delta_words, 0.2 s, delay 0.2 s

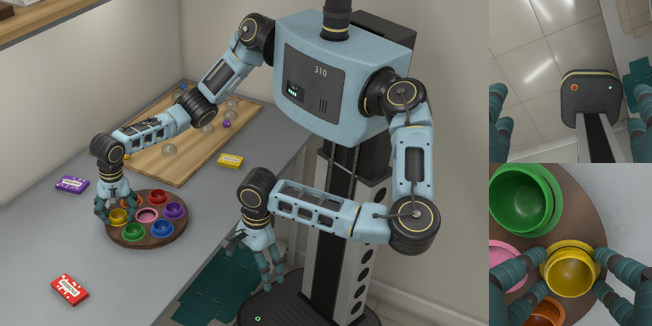R -329 1013 1125, 0 100 0, -98 0 -21, 42, tips 19 -29 131, 19 29 131, -19 29 131, -19 -29 131. L 39 916 857, 0 100 0, -64 0 77, 112, tips 19 66 131, 19 -66 131, -19 -66 131, -19 66 131. Base. Camera 1051, 1 59 80, 100 -2 0

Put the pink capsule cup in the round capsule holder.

R up 12 away 1 open 6t500496500i500503500m500504500r500497500 L tipaway 0
